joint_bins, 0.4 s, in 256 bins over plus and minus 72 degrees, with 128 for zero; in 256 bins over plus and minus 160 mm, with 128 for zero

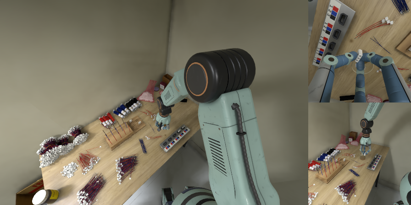R joints -16 34 112 -3 28 -19, 422 132 112, -1 1 -100, 79 61 0, 6, tips 0 -14 146, 8 7 145, -7 6 146. Torso joints 288. Base. Camera 49 206 796, 65 -3 -76, -5 -100 0

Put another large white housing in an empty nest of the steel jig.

144 131 139 131 115 110 0 128 128 128 128 128 128 128 128 128 128 128 128 128
